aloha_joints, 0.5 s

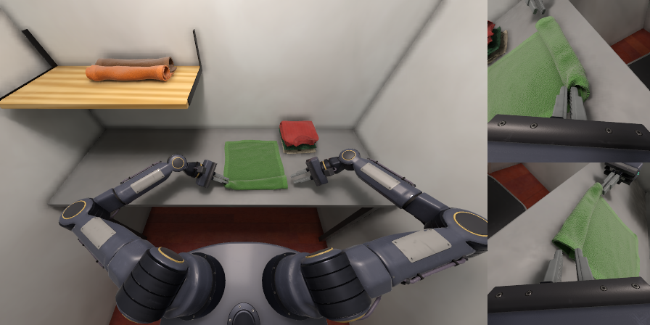R joints 72 64 72 97 -30 65 -136, 438 -230 848, 0 80 -60, 65 45 61, 19. L joints 60 81 77 107 -56 53 -93, 440 83 830, 0 -81 -58, -82 33 -47, 4. Torso joints 461. Base. Head 0 52. Camera 48 0 1468, 61 0 -79, 0 -100 0
[1.055, 1.414, 1.352, 1.873, -0.971, 0.931, -1.623, 0.04, 1.256, 1.122, 1.257, 1.695, -0.521, 1.131, -2.377, 0.17, 0.461, 0.000, 0.000, 0.000, 0.000, 0.908]

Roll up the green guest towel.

[1.055, 1.414, 1.351, 1.873, -0.971, 0.931, -1.621, 0.00, 1.263, 1.224, 1.334, 1.706, -0.634, 1.149, -2.729, 0.17, 0.461, 0.000, 0.000, 0.000, 0.002, 0.906]
